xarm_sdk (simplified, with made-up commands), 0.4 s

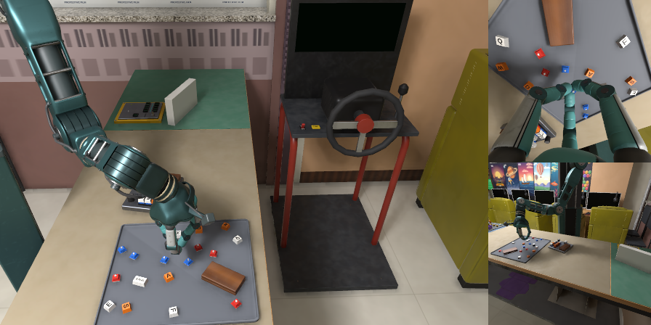R 169 -427 876, 0 -1 -100, -98 19 0, 5, tips 0 -5 151, 11 7 152, -12 7 152. Base. Camera -61 -949 1495, 50 64 -58, 79 -62 1
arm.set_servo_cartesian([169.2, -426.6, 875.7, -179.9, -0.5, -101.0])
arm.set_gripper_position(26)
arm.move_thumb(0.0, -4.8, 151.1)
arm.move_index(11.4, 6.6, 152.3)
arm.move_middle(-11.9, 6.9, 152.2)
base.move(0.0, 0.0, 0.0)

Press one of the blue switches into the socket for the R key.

arm.set_servo_cartesian([234.5, -320.6, 876.3, -179.5, -2.0, -80.6])
arm.set_gripper_position(0)
arm.move_thumb(0.0, -4.2, 150.3)
arm.move_index(5.4, 3.6, 149.3)
arm.move_middle(-7.1, 4.0, 150.0)
base.move(-0.1, 0.0, 0.0)
